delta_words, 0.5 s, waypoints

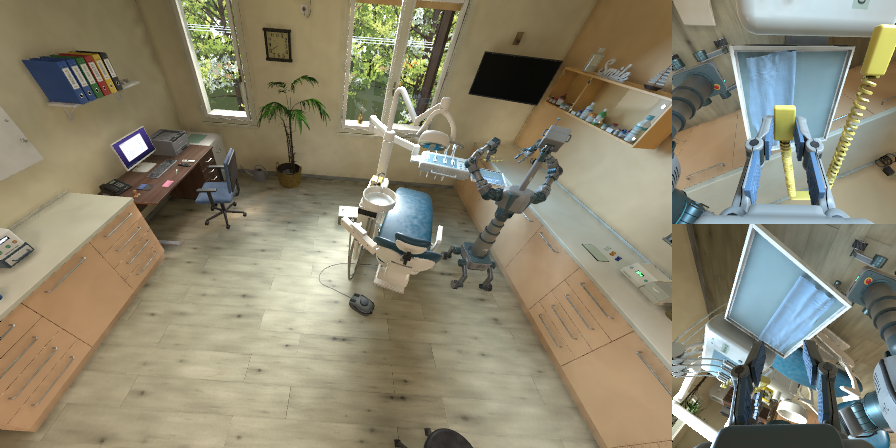R 1929 1072 2256, -31 92 24, 24 32 -92, 45. L 1646 1111 2303, 18 96 19, 34 -25 91, 23. Base. Camera 2419, 4 68 74, 100 -6 0

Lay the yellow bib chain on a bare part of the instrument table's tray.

R right 2 L right 121 down 126 away 74 tipnear 10 ccw 1 tipleft 10 close 23 B500500500
